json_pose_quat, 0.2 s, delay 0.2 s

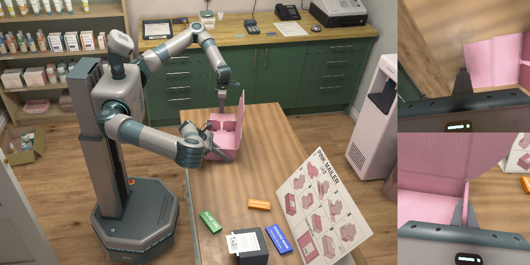R 595 -115 21, 76 2 -65, 3 -100 0, 9. L 535 286 12, 0 -2 -100, 3 -100 2, 0. Base. Camera 621 -1348 1192, -11 77 -63, 99 13 -1
{"right": {"position": [0.595, -0.115, 0.021], "rotation": [0.005, -0.907, -0.015, -0.420], "gripper": 0.009}, "left": {"position": [0.535, 0.286, 0.012], "rotation": [0.009, 1.000, 0.015, 0.001], "gripper": 0.000}, "base": [0.000, 0.000, 0.000]}

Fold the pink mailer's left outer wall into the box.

{"right": {"position": [0.596, -0.115, 0.016], "rotation": [0.004, -0.909, -0.014, -0.416], "gripper": 0.000}, "left": {"position": [0.536, 0.276, 0.040], "rotation": [0.172, 0.985, 0.015, 0.002]}, "base": [0.000, 0.000, -0.001]}
